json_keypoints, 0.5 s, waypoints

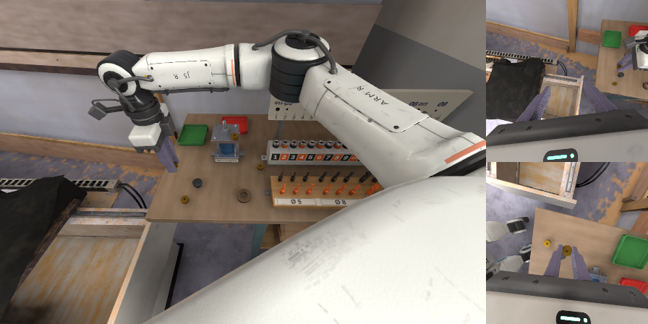R 509 18 110, 0 0 -100, 92 -38 0, 23. L 449 310 325, 49 -9 -87, -17 -99 1, 85. Base. Head -26 50. Camera 139 -34 489, 57 -29 -77, -45 -90 0
{"right": {"points": [509.1, 18.0, 229.6, 489.5, 25.8, 109.5, 529.2, 9.4, 109.6]}, "left": {"points": [390.2, 321.1, 428.4, 440.7, 258.8, 325.0, 458.2, 361.8, 324.3]}, "base": [0.0, 0.0, 0.000], "head": [-0.462, 0.874]}

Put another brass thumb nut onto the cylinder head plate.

{"right": {"points": [555.3, -61.0, 266.9, 546.8, -66.2, 146.9, 564.2, -56.3, 146.9]}, "left": {"points": [390.6, 320.9, 428.5, 441.0, 258.7, 325.0, 458.5, 361.7, 324.3]}, "base": [-0.3, 0.0, 0.000]}
